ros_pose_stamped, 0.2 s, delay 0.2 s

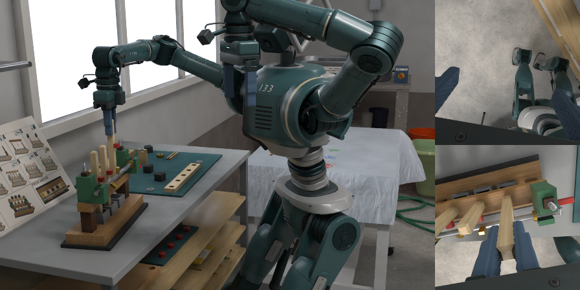R 522 -140 271, 1 -1 -100, -51 -86 0, 15. L 299 297 419, 0 0 -100, 0 -100 0, 110. Base. Camera 729 1333 613, -33 -91 -26, -94 35 -2
right_pose: {position: {x: 0.5216, y: -0.1401, z: 0.2711}, orientation: {x: 0.964, y: -0.266, z: 0.006, w: 0.002}}
right_gripper: {position: 0.0153}
left_pose: {position: {x: 0.2994, y: 0.2972, z: 0.4193}, orientation: {x: -1.000, y: 0.000, z: 0.000, w: 0.000}}
left_gripper: {position: 0.1100}
base: {forward: 0.0000, left: 0.0000, turn_left: 0.000}

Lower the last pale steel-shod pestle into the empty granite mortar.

right_pose: {position: {x: 0.5218, y: -0.1403, z: 0.2283}, orientation: {x: 0.964, y: -0.266, z: 0.005, w: 0.002}}
right_gripper: {position: 0.0073}
left_pose: {position: {x: 0.2993, y: 0.2974, z: 0.4190}, orientation: {x: -1.000, y: 0.000, z: 0.000, w: 0.000}}
